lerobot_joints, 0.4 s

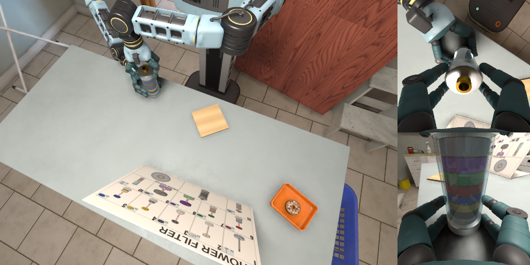R joints 59 69 -102 113 31 25 114, 434 -100 30, 41 89 -17, 91 -42 1, 53, tips 19 -34 131, 19 35 131, -19 36 131, -19 -35 131. L joints 95 -3 -87 75 -86 94 -163, 437 -95 140, 0 0 -100, -49 87 0, 49, tips 19 32 131, 19 -32 131, -19 -32 131, -19 32 131. Torso joints 644. Base. Camera 794 294 725, -34 -17 -93, -41 91 -1
{"right_j1.pos": 58.5, "right_j2.pos": 69.3, "right_j3.pos": -101.7, "right_j4.pos": 112.8, "right_j5.pos": 30.9, "right_j6.pos": 24.5, "right_j7.pos": 114.0, "right_grip.pos": 47, "right_thumb_x.pos": 18.7, "right_thumb_y.pos": -33.9, "right_thumb_z.pos": 130.5, "right_index_x.pos": 18.6, "right_index_y.pos": 35.3, "right_index_z.pos": 130.8, "right_middle_x.pos": -18.6, "right_middle_y.pos": 36.2, "right_middle_z.pos": 130.9, "right_ring_x.pos": -18.6, "right_ring_y.pos": -35.4, "right_ring_z.pos": 130.8, "left_j1.pos": 95.5, "left_j2.pos": -2.5, "left_j3.pos": -87.3, "left_j4.pos": 75.0, "left_j5.pos": -85.7, "left_j6.pos": 93.8, "left_j7.pos": -162.8, "left_grip.pos": 44, "left_thumb_x.pos": 19.2, "left_thumb_y.pos": 32.4, "left_thumb_z.pos": 130.6, "left_index_x.pos": 18.6, "left_index_y.pos": -32.5, "left_index_z.pos": 131.3, "left_middle_x.pos": -18.6, "left_middle_y.pos": -32.2, "left_middle_z.pos": 131.2, "left_ring_x.pos": -18.6, "left_ring_y.pos": 32.4, "left_ring_z.pos": 131.1, "t1.pos": 643.6, "forward.pos": 0.0, "left.pos": 0.0, "turn_left.pos": 0.0}

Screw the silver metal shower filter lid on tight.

{"right_j1.pos": 58.4, "right_j2.pos": 69.3, "right_j3.pos": -101.6, "right_j4.pos": 112.8, "right_j5.pos": 31.0, "right_j6.pos": 24.5, "right_j7.pos": 113.8, "right_grip.pos": 34, "right_thumb_x.pos": 18.7, "right_thumb_y.pos": -19.0, "right_thumb_z.pos": 127.6, "right_index_x.pos": 18.6, "right_index_y.pos": 11.2, "right_index_z.pos": 125.1, "right_middle_x.pos": -18.6, "right_middle_y.pos": 10.6, "right_middle_z.pos": 125.2, "right_ring_x.pos": -18.6, "right_ring_y.pos": -10.7, "right_ring_z.pos": 125.1, "left_j1.pos": 96.0, "left_j2.pos": -2.3, "left_j3.pos": -88.0, "left_j4.pos": 75.3, "left_j5.pos": -85.1, "left_j6.pos": 93.0, "left_j7.pos": -121.5, "left_grip.pos": 54, "left_thumb_x.pos": 19.2, "left_thumb_y.pos": 38.4, "left_thumb_z.pos": 130.7, "left_index_x.pos": 18.6, "left_index_y.pos": -37.5, "left_index_z.pos": 131.3, "left_middle_x.pos": -18.6, "left_middle_y.pos": -38.0, "left_middle_z.pos": 131.2, "left_ring_x.pos": -18.6, "left_ring_y.pos": 38.3, "left_ring_z.pos": 131.2, "t1.pos": 643.7, "forward.pos": -0.2, "left.pos": -0.2, "turn_left.pos": 0.0}
